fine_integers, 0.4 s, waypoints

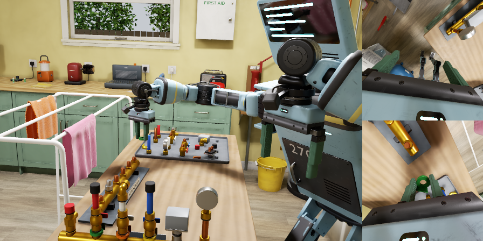R 458 -607 136, -1 0 -100, 48 -88 0, 33. L 487 209 323, 0 0 -100, 0 -100 0, 110. Base. Camera 984 629 556, -49 -84 -25, -87 50 4
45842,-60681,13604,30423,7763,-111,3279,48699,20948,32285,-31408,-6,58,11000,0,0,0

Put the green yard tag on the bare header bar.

53967,-52292,11618,31417,190,-4,2177,48690,20952,32313,-31410,-5,52,11000,-12,-7,-1
